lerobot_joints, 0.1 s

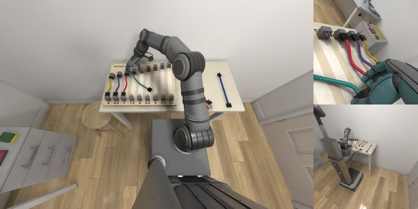R joints -10 48 24 66 21 67 -93, 479 302 879, 1 0 -100, -36 93 0, 36, tips 13 15 104, 18 64 106, 3 64 105. Torso joints 466. Base. Head 0 66. Camera 0 159 1415, 41 0 -91, 0 -100 0
{"j1.pos": -9.9, "j2.pos": 47.5, "j3.pos": 24.1, "j4.pos": 65.6, "j5.pos": 21.0, "j6.pos": 67.2, "j7.pos": -93.1, "grip.pos": 45, "thumb_x.pos": 13.1, "thumb_y.pos": 15.0, "thumb_z.pos": 104.4, "index_x.pos": 17.9, "index_y.pos": 64.0, "index_z.pos": 105.7, "middle_x.pos": 3.5, "middle_y.pos": 64.1, "middle_z.pos": 105.1, "t1.pos": 466.2, "forward.pos": 0.0, "left.pos": 0.0, "turn_left.pos": 0.0, "pan.pos": -0.1, "tilt.pos": 65.8}

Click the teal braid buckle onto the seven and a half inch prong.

{"j1.pos": -7.0, "j2.pos": 45.1, "j3.pos": 26.3, "j4.pos": 69.7, "j5.pos": 19.4, "j6.pos": 73.5, "j7.pos": -102.2, "grip.pos": 45, "thumb_x.pos": 13.3, "thumb_y.pos": 15.1, "thumb_z.pos": 104.2, "index_x.pos": 17.8, "index_y.pos": 64.0, "index_z.pos": 105.7, "middle_x.pos": 3.5, "middle_y.pos": 64.0, "middle_z.pos": 105.2, "t1.pos": 466.2, "forward.pos": -0.1, "left.pos": 0.0, "turn_left.pos": 0.0, "pan.pos": 0.0, "tilt.pos": 65.8}
